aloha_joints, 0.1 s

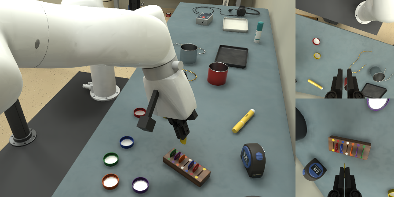R joints 119 -29 -70 127 -50 61 -175, 447 -57 120, 33 -2 -94, -88 36 -32, 1. L joints 57 -54 -14 125 -12 108 -117, 234 252 300, 1 0 -100, -30 95 0, 7. Camera 514 -540 552, -24 78 -58, 96 28 -1
[1.003, -0.947, -0.238, 2.187, -0.207, 1.880, -2.038, 0.08, 2.080, -0.506, -1.222, 2.222, -0.879, 1.064, -3.057, 0.01]

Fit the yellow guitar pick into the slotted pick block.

[1.003, -0.947, -0.239, 2.186, -0.206, 1.881, -2.039, 0.10, 2.336, -0.802, -1.408, 1.996, -0.965, 1.356, -3.078, 0.00]
